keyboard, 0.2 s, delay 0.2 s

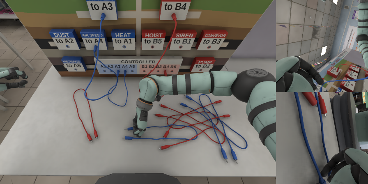R -17 505 177, -50 87 -5, 10 0 -99, 7, tips 14 25 90, 15 53 91, 5 36 62. L -306 246 227, 67 51 54, -62 79 3, 7, tips 14 -25 90, 15 -53 92, 5 -36 62. Base. Head 0 41. Camera 505, 0 80 60, 100 0 0

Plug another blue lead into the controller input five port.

R> x7 index 0 -2 0
